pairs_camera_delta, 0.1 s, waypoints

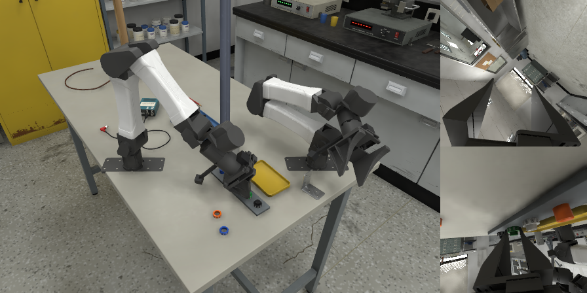R 75 133 926, 72 61 33, 16 -61 78, 23. L 333 78 824, -2 77 -64, 82 38 44, 75. Camera 694, 0 -79 -61

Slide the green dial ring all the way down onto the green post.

R: position x=-1 y=+0 z=+0 rotation rx=-0.4 ry=+0.4 rz=-0.5 grip=-9 | L: position x=+0 y=+0 z=+0
